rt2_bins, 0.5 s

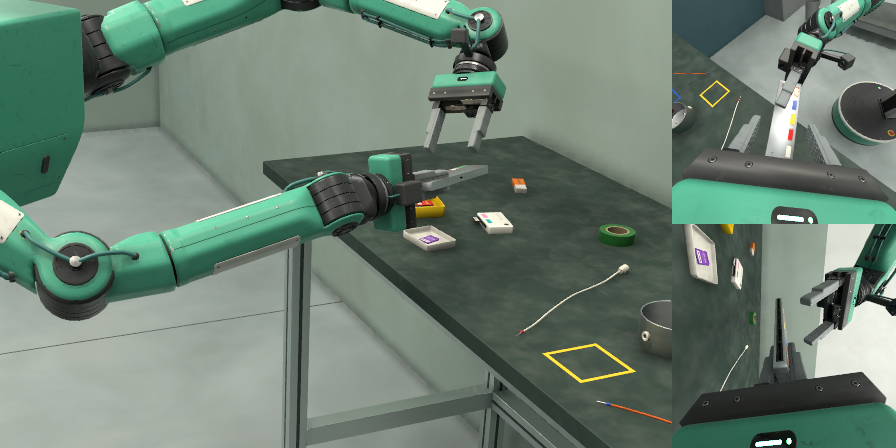R 679 374 1017, 31 95 -2, -20 9 97, 13. L 665 436 1061, 13 -70 -70, -98 3 -21, 68. Camera 1418 -1087 1553, -50 79 -35, 84 54 3

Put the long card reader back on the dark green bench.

0 128 128 128 128 128 128 254 129 127 119 128 128 127 94
